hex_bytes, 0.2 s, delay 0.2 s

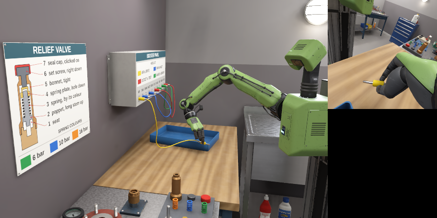R 213 515 1501, 25 97 -3, 16 -7 -98, 3, tips 15 35 124, 15 61 125, 7 44 65, -10 42 58. Base. Camera 599, 0 22 98, 100 -1 0

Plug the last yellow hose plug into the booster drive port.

7737BB73483A6DF6E9FE9800800800800800800800800800800800800800800800
